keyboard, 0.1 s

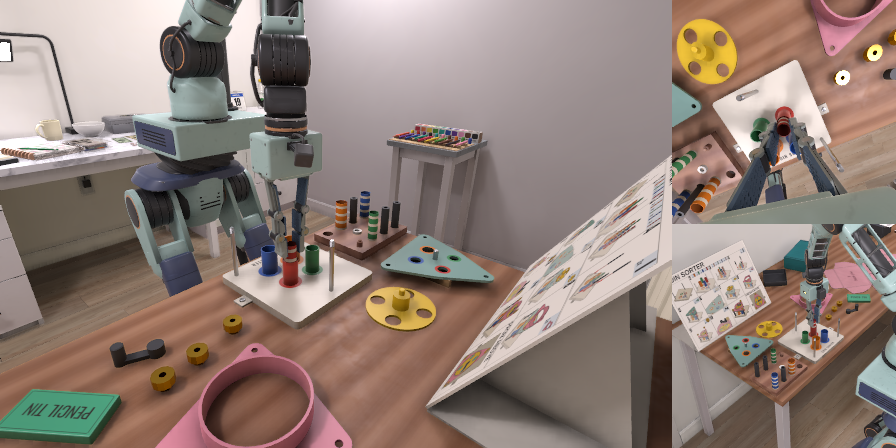R -73 281 557, 0 100 0, -78 0 -62, 21. Base. Camera 1153, 1 40 91, 100 -2 0

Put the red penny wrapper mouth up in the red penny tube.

> f1 x2
